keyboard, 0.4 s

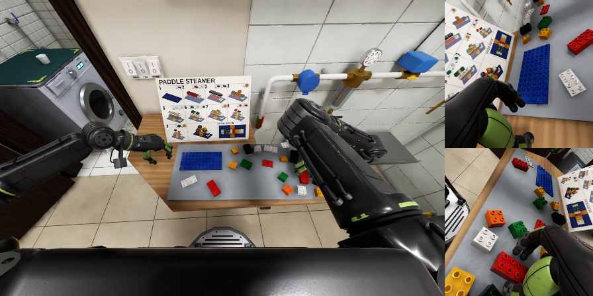R 351 569 276, 0 100 0, -99 0 17, 42, tips 15 18 124, 24 75 125, 6 75 125, -10 41 65, -21 39 58. L -245 507 316, -1 100 1, -83 0 -55, 41, tips 15 -19 124, 24 -75 125, 6 -75 125, -10 -40 66, -21 -39 59. Base. Head 0 54. Camera 608, 0 81 59, 100 0 0

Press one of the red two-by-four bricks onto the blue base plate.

R> r15 s1 x1 ring 0 0 1 L> x1
